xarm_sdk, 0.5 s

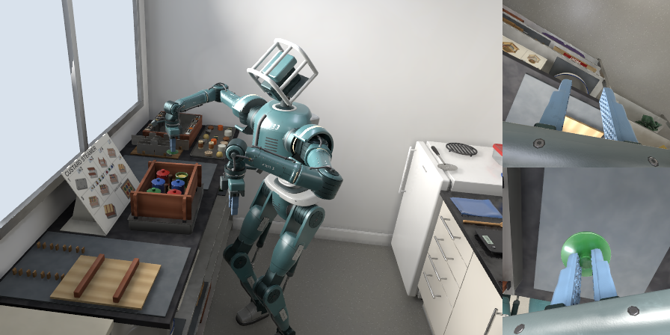R 320 -478 963, 1 0 -100, -20 -98 0, 14. L 448 302 1087, 0 0 -100, 37 93 0, 34. Base. Camera 1108 1330 1838, -52 -73 -44, -83 55 6
right.set_servo_cartesian([319.6, -478.1, 962.9, -180.0, -0.4, -11.8])
right.set_gripper_position(106)
left.set_servo_cartesian([448.2, 302.2, 1086.8, -179.9, -0.1, 158.3])
left.set_gripper_position(266)
base.move(0.0, 0.0, 0.0)

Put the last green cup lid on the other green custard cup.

right.set_servo_cartesian([350.7, -359.9, 1000.1, -179.7, -0.3, -11.7])
right.set_gripper_position(0)
left.set_servo_cartesian([448.3, 302.3, 1086.8, -179.9, -0.1, 158.3])
base.move(0.0, 0.1, 0.0)
